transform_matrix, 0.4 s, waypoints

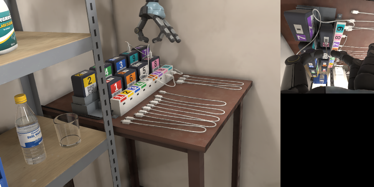R 753 -405 189, 1 27 -96, -100 9 1, 19, tips 0 -23 158, 30 125 157, 0 20 160, -30 124 158. Base. Camera 191 822 484, 43 -82 -37, -90 -43 -9
matrix: -0.091 -0.996 0.015 0.753 -0.958 0.092 0.270 -0.405 -0.270 0.011 -0.963 0.189; gripper: 0.019; thumb: 0.000 -0.023 0.158; index: 0.030 0.125 0.157; middle: 0.000 0.020 0.160; ring: -0.030 0.124 0.158
base: 0.000 0.000 0.000

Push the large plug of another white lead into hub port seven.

matrix: 0.156 -0.988 0.017 0.741 -0.975 -0.152 0.165 -0.398 -0.160 -0.042 -0.986 0.243; ring: -0.030 0.125 0.157
